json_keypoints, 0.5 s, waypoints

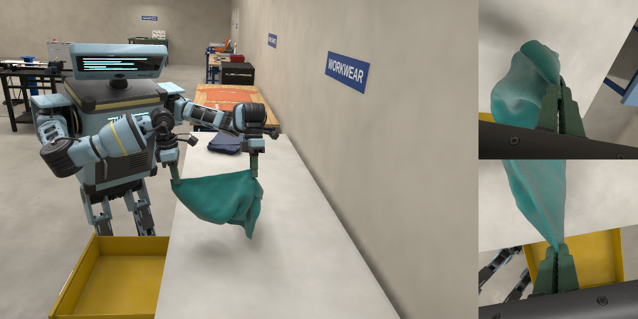R 523 -29 1109, 11 15 -98, 81 -59 0, 3. L 659 197 1121, 29 -18 -94, 81 -47 34, 4. Base. Camera 1375 -561 1614, -67 64 -39, 67 74 5
{"right": {"points": [509.2, -46.7, 1226.8, 513.3, -21.8, 1109.0, 532.0, -35.4, 1109.0]}, "left": {"points": [624.6, 218.0, 1233.8, 669.3, 190.7, 1125.1, 649.5, 202.3, 1116.8]}, "base": [0.0, 0.0, 0.000]}

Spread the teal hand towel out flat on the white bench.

{"right": {"points": [543.0, -50.3, 1232.9, 536.5, -36.5, 1113.3, 559.5, -44.0, 1113.6]}, "left": {"points": [596.2, 221.1, 1235.4, 625.8, 209.3, 1119.2, 605.0, 214.9, 1115.4]}}
